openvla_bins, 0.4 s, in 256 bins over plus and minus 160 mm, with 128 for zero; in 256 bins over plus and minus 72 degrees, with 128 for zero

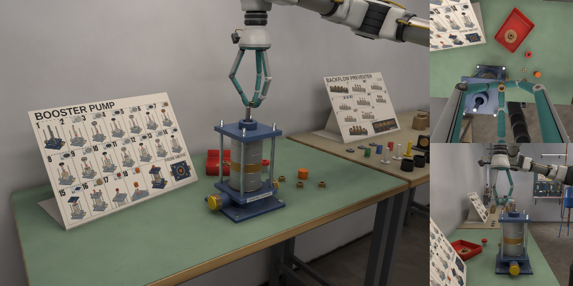R 103 -111 967, -1 95 31, 99 -3 11, 13, tips 0 -13 198, 12 7 199, -11 7 199. Camera 458, 1 -95 -31

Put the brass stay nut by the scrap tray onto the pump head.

126 135 123 127 122 126 0 128 128 128 128 128 128 128 128 128
